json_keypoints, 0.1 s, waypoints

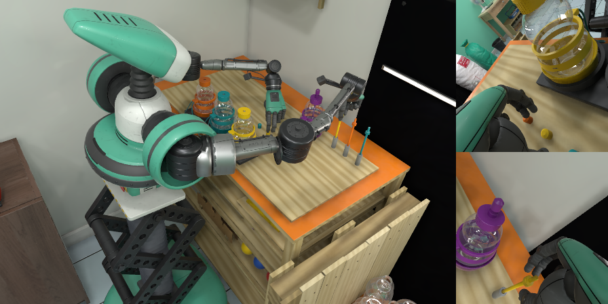R 713 -176 1031, 1 1 -100, 86 50 1, 25, tips 15 27 124, 23 67 125, 6 68 125, -10 40 66, -22 39 60. L 549 30 925, 0 0 -100, 51 86 0, 54, tips 15 -12 124, 24 -82 125, 6 -82 125, -10 -40 66, -22 -39 59. Base. Camera -295 -858 1848, 44 61 -66, 82 -57 2
{"right": {"points": [711.7, -176.6, 1151.1, 693.3, -186.8, 1030.8, 732.0, -164.2, 1031.3], "thumb": [15.3, 27.3, 123.8], "index": [23.5, 66.6, 125.1], "middle": [6.3, 67.6, 124.9], "ring": [-9.7, 40.2, 65.5], "little": [-21.5, 39.0, 59.9]}, "left": {"points": [548.9, 30.6, 1045.4, 567.7, 62.3, 925.3, 529.5, -1.4, 925.5], "thumb": [15.1, -12.3, 124.4], "index": [24.0, -81.5, 125.4], "middle": [6.0, -81.6, 125.3], "ring": [-9.9, -40.3, 65.8], "little": [-21.7, -39.1, 59.1]}, "base": [0.0, 0.0, 0.000]}

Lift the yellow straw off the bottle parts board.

{"right": {"points": [712.0, -176.1, 1151.2, 695.7, -185.0, 1030.9, 730.0, -165.0, 1031.4], "thumb": [15.0, 31.2, 124.2], "index": [23.5, 62.7, 125.1], "middle": [6.3, 63.8, 125.0], "ring": [-9.8, 40.3, 65.7], "little": [-21.2, 39.0, 59.7]}, "left": {"points": [548.6, 29.7, 1046.2, 567.6, 61.6, 926.1, 529.1, -2.6, 926.3], "thumb": [15.2, -12.5, 124.4], "index": [24.0, -81.3, 125.4], "middle": [5.8, -82.2, 125.3], "ring": [-9.9, -40.5, 65.9], "little": [-21.3, -39.3, 58.3]}}
